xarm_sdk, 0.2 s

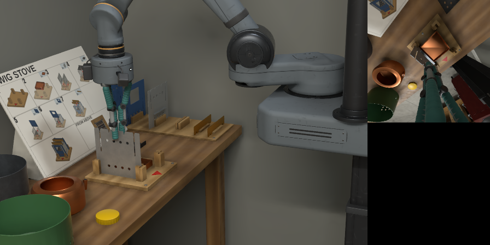R 520 167 122, 0 0 -100, -1 -100 0, 6. Base. Camera -261 1404 638, 41 -85 -32, -91 -42 -3
arm.set_servo_cartesian([519.6, 167.1, 122.0, 180.0, 0.1, -0.5])
arm.set_gripper_position(41)
base.move(0.0, 0.0, 0.0)

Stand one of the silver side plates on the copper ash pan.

arm.set_servo_cartesian([519.7, 167.1, 121.9, 180.0, 0.1, -0.5])
arm.set_gripper_position(142)
